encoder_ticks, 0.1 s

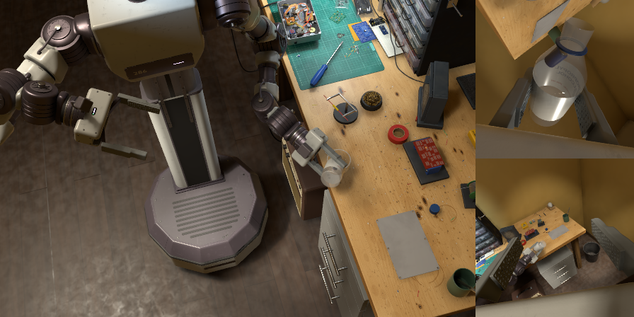R joints 81 47 -27 134 -67 6 -60, 445 -45 1479, 39 88 -29, 91 -41 -1, 104. L joints -26 22 -13 113 48 -15 -37, 420 415 1010, 85 49 -17, -19 59 78, 52. Torso joints 913. Camera 1129 65 2459, -50 5 -86, 23 97 -8
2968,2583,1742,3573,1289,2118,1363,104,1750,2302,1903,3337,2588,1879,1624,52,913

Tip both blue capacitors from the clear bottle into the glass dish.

2968,2583,1742,3573,1289,2117,1364,104,1736,2303,1918,3330,2579,1913,1725,50,913
